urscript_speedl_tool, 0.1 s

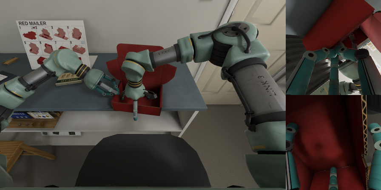R -39 455 337, -4 100 3, -84 -2 -55, 142, tips 0 -82 146, 71 41 146, -71 41 146. L -130 390 358, 73 68 -10, 31 -20 93, 0, tips 0 10 145, -1 -1 140, -12 -4 147. Base. Head 0 49. Camera 1271, 0 75 66, 100 0 0

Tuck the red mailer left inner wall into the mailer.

speedl(in_tool([0.011, -0.034, -0.001, 0.14, 0.11, -0.29]), a=5) # right
rq_move(0) # right
set_thumb([0.000, 0.011, 0.009]) # right
set_index([0.000, 0.000, 0.000]) # right
set_middle([0.000, 0.000, 0.000]) # right
speedl(in_tool([-0.008, 0.011, -0.105, 0.00, 0.00, 0.00]), a=5) # left
rq_move(189) # left
set_thumb([0.000, 0.148, 0.013]) # left
set_index([0.143, -0.088, 0.014]) # left
set_middle([-0.165, -0.089, 0.022]) # left
set_base([0.000, 0.000, 0.00])
set_head([0.00, 0.00])
